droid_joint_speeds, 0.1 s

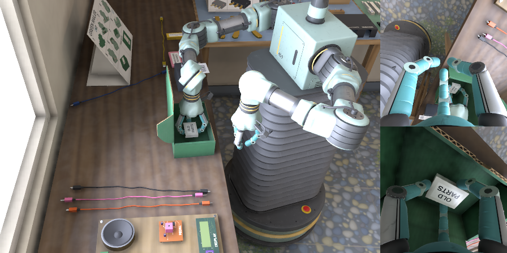R joints 82 4 -88 80 -134 111 140, 503 50 842, 0 0 -100, 17 99 0, 54, tips 0 -34 146, 31 18 146, -30 17 146. L joints 112 60 -103 121 -113 109 66, 405 291 970, 0 0 -100, 76 64 0, 17, tips 0 17 147, 14 -8 147, -14 -8 146. Torso joints 305. Base. Camera 877 1084 1892, -25 -68 -69, -95 31 3

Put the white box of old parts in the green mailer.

[-0.06, 0.00, -0.02, -0.01, -0.03, -0.05, 0.01, 0.73, 0.000, 0.000, 0.000, -0.011, 0.005, -0.004, 0.005, 0.013, -0.001, 0.00, 0.00, 0.00, 0.00, 0.00, 0.00, 0.00, 0.88, 0.000, 0.000, 0.000, 0.000, 0.000, 0.000, 0.000, 0.000, 0.000, 0.000, 0.000, 0.000, 0.00]
